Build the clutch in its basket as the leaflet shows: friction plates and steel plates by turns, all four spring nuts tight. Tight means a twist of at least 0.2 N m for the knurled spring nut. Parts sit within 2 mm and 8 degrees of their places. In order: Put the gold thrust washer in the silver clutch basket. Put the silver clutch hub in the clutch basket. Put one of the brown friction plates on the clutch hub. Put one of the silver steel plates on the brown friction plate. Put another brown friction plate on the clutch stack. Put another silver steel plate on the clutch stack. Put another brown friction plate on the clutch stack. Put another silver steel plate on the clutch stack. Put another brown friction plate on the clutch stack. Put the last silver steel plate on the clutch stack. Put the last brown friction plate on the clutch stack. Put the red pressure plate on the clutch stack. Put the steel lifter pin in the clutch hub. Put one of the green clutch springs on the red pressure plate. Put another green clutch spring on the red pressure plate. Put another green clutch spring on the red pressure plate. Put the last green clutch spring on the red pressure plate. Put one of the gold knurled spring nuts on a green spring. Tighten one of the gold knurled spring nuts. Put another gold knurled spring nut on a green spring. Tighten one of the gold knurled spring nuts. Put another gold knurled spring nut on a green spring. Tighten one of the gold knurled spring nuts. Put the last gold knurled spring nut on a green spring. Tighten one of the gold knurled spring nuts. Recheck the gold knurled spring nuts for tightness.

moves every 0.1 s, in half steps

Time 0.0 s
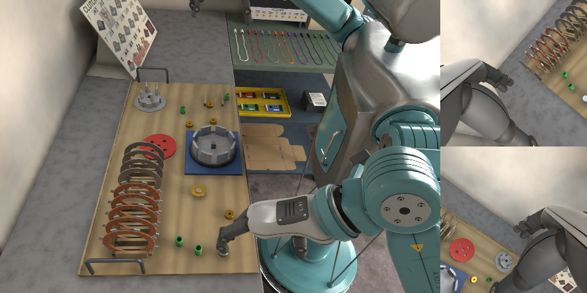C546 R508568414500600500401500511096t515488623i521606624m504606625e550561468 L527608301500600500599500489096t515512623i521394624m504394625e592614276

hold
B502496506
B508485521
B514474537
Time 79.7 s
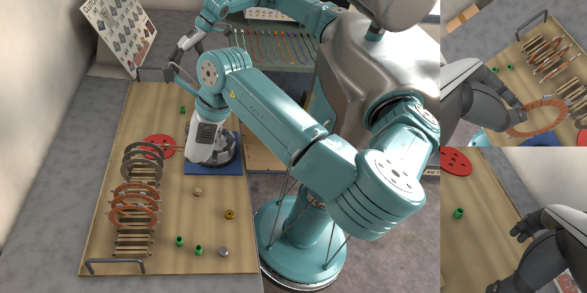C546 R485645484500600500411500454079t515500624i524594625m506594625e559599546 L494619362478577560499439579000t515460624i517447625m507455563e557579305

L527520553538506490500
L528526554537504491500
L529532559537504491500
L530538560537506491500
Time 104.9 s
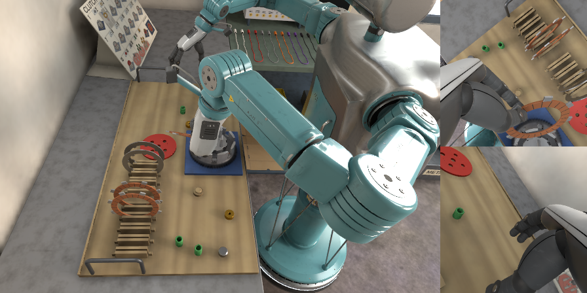C546 R485645484500600500411500454079t515500624i524594625m506594625e559600546 L496620370481571568499430572000t516461624i517447626m507455563e556581306

L529530549537506491500
L530534550537504491500
L531538552537504491500
L531540552538506493500
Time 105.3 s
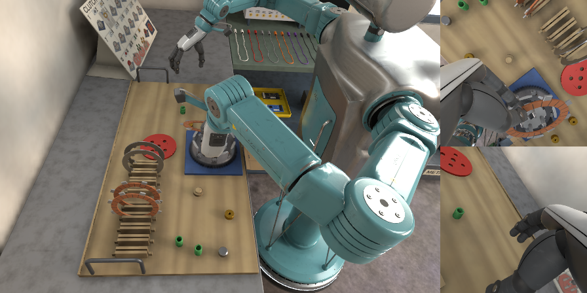C546 R485645484500600500411500454079t515500624i524594625m506594625e559600546 L504628383488548587495412548000t516461624i517448626m507455563e558589302

L531542552538506493500
L526546546535504492500
L522550536529504492500
L513554523522504495500
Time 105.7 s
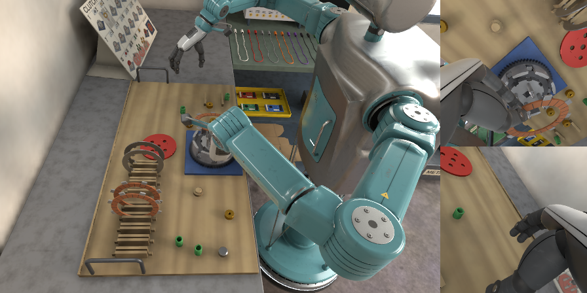C546 R485645484500600500411500454079t515500624i524594625m506594625e559600546 L509637393494526596492404526000t516461624i517448626m507455563e559598300

L506554511517502496500e507530497
L503544503512502498500
L502530499
L500516500502500499500
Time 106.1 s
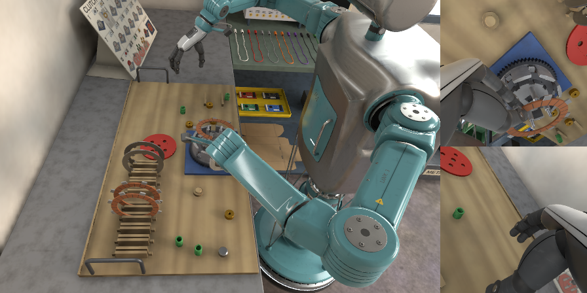C546 R485645484500600500411500454079t515500624i524594625m506594625e559599546 L510645394495520598491402519000t516461624i517448626m507455563e561603300

hold
hold
hold
L501504502
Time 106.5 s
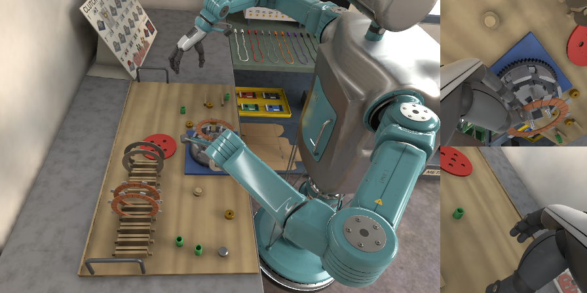C546 R485645484500600500411500454079t515500624i524594625m506594625e559599546 L510645394495519598490402519000t516461624i517448626m507455563e560604300

L501510502497500500500
L501516502494498499500
L501518502493498498500
L504516502493500498500
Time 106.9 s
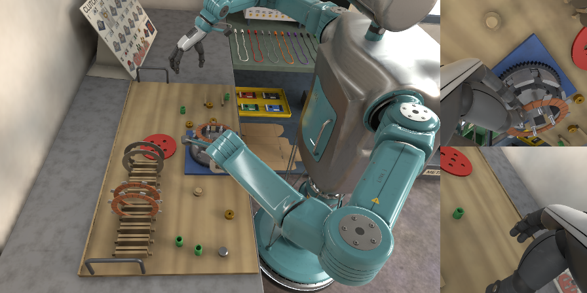C546 R485645484500600500411500454079t515500624i524594625m506594625e559599546 L510649394494523597489403523000t516461624i517448626m507455563e560604300

L503512500
L501512502
L500516500
L500518500
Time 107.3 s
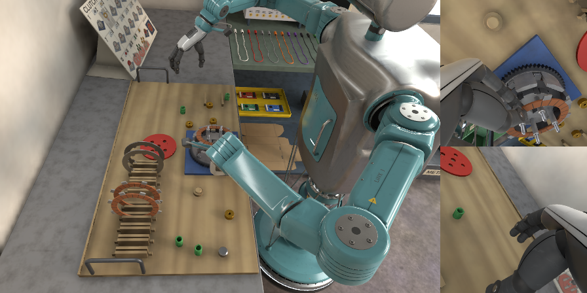C546 R485645484500600500411500454079t515500624i524594625m506594625e559599546 L510651394495524597489403524000t516461624i517448626m507455563e559605301

L500520500
L500516500
L500512500500498500500
hold
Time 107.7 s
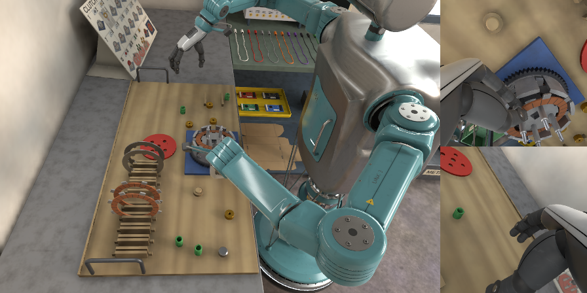C546 R485645484500600500411500454079t515500624i524594625m506594625e559599546 L510655394494524597489403524000t516461624i517448626m507455563e559606301

hold
hold
Lt501496499i500505498
Lt500501500i500501500
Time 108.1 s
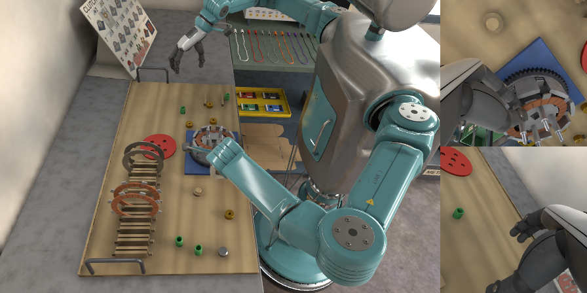C546 R485645484500600500411500454079t515500624i524594625m506594625e559599546 L510655394494524597489403524000t516461624i517448626m507455563e559606301

Li500499500
L500500500t500501500i500498500
Lt500501500i500497500
Lt500502500i500497500
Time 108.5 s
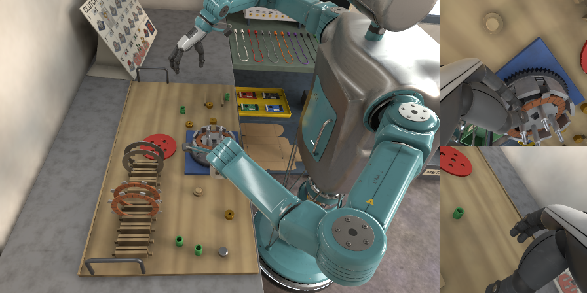C546 R485645484500600500411500454079t515500624i524594625m506594625e559599546 L510655394494524597489403524000t516463624i517445626m507455563e559606301

Lt500503500i500496500
Lt501501500
Lt501499500i500497500
hold
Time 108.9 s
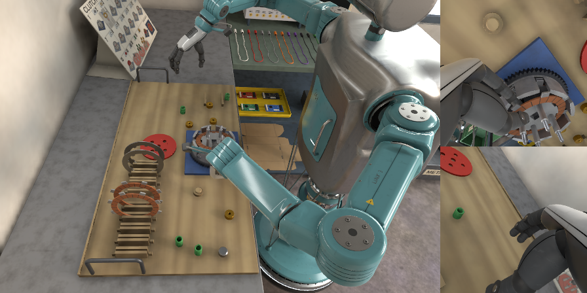C546 R485645484500600500411500454079t515500624i524594625m506594625e559599546 L510655394494524597489403524001t516464624i517442626m507455563e559606301

L501498482t500501500i499495499m500500502
L500494446t499502500i498495499m500501507
L501494440m500501505
L501496466t499502500i499499500m500503505
